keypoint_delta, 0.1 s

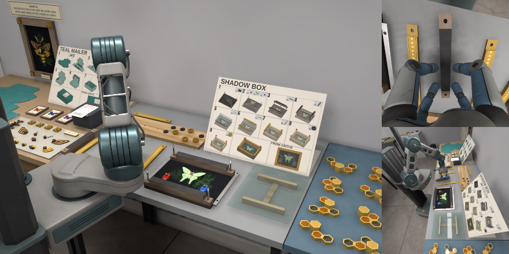R -284 803 1273, 0 100 0, -45 0 89, 51, tips 0 -35 157, 35 0 157, 0 35 157, -35 0 157. Base. Camera 846, -2 48 88, 100 4 0

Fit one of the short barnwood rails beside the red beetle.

R500511500498501504502500496t500500500i500500500m500500500r500500500 B500500500
